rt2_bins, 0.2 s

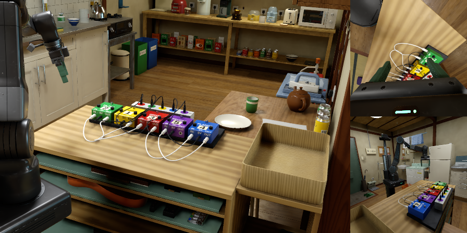R 486 259 261, 21 -17 -96, 66 75 1, 90. Base. Camera -536 -970 720, 77 52 -37, 57 -82 5

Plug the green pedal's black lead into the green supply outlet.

0 127 129 128 128 129 128 46 128 128 128
